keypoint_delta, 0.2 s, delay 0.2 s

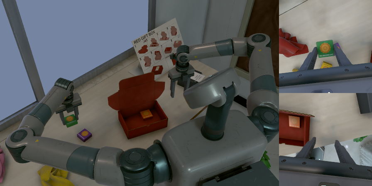R 216 1072 1148, 1 100 0, 93 -1 37, 70. L -357 1103 981, -8 99 13, 87 1 49, 58. Base. Camera 1233, 0 68 73, 100 0 0

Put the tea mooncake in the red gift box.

R500500500500500500500500500 L611500474507500490507501511 B500500500
